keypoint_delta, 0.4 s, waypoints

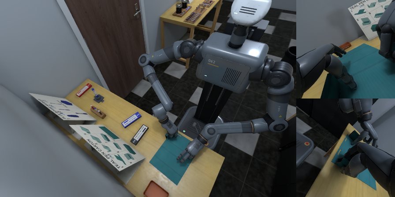R 57 987 402, -9 100 -2, 75 5 -66, 21, tips 17 28 123, 25 65 124, 6 65 124, -13 41 64. L 128 983 258, -42 90 -15, 58 39 72, 96, tips 17 12 121, 29 -106 123, 6 -107 125, -13 -40 67. Base. Camera 1021, -8 81 58, 99 10 0

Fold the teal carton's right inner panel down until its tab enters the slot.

R501501498504501496497500502t500502500i500500500m500500500r500500499 L503507501497501498499499497t500505498i500501500m500500500r500500500 B500500500
